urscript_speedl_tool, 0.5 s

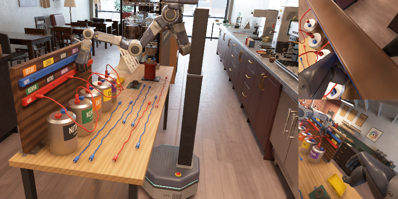R -1 335 2131, -41 88 -24, -84 -47 -28, 26, tips 15 26 124, 21 67 125, 4 67 125, -12 68 121, -28 70 109. L -428 456 1614, -9 88 47, 25 -44 86, 10, tips 11 -33 125, 20 -59 127, 0 -58 126, -14 -50 122, -27 -50 109. Base. Camera 734, 2 37 93, 100 -4 0

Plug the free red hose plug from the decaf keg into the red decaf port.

speedl(in_tool([-0.001, 0.001, 0.001, 0.00, 0.00, 0.00]), a=5) # right
rq_move(187) # right
set_thumb([0.000, 0.000, 0.000]) # right
set_index([0.000, 0.000, 0.000]) # right
set_middle([0.000, 0.000, 0.000]) # right
set_ring([0.000, 0.000, 0.000]) # right
set_little([0.000, 0.000, 0.000]) # right
speedl(in_tool([-0.013, -0.001, -0.003, 0.01, -0.01, -0.02]), a=5) # left
rq_move(254) # left
set_thumb([0.000, 0.000, 0.000]) # left
set_index([0.000, 0.000, 0.000]) # left
set_middle([0.000, 0.000, 0.000]) # left
set_ring([0.000, 0.000, 0.000]) # left
set_little([0.000, 0.000, 0.000]) # left
set_base([0.001, 0.000, -0.002])
